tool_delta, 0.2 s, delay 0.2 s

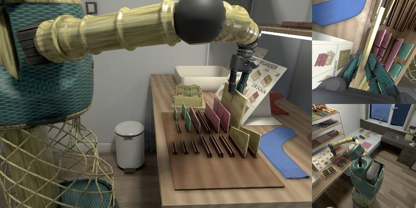R 346 293 918, -10 100 -1, -99 -10 -4, 22. Base. Camera 460, 0 37 93, 100 -1 0

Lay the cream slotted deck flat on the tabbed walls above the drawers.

R500500500500500500478 B500500500
